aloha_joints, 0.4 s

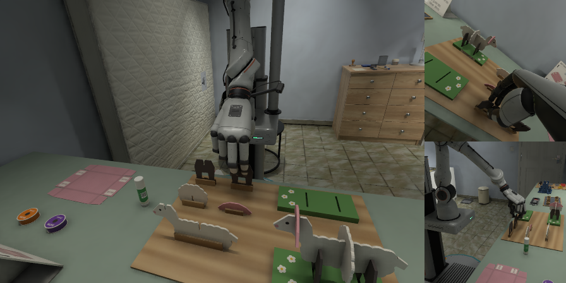R joints -13 -2 133 -37 18 38, 542 96 93, -2 -1 -100, 100 -2 -2, 16, tips 22 48 177, 34 85 178, 9 85 178, -14 57 94, -31 56 85. Torso joints 431. Base. Camera 1086 197 442, -85 -29 -43, -29 95 -7
[-0.221, -0.039, 2.326, -0.644, 0.323, 0.657, 0.11, 0.022, 0.048, 0.177, 0.034, 0.085, 0.178, 0.009, 0.085, 0.178, -0.014, 0.057, 0.094, -0.031, 0.056, 0.085, 0.431, 0.000, 0.000, 0.000]

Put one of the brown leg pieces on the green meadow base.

[-0.223, 0.001, 2.344, -0.773, 0.266, 0.821, 0.02, 0.021, 0.054, 0.177, 0.034, 0.077, 0.178, 0.009, 0.078, 0.178, -0.014, 0.057, 0.094, -0.030, 0.056, 0.085, 0.431, 0.000, 0.000, 0.000]
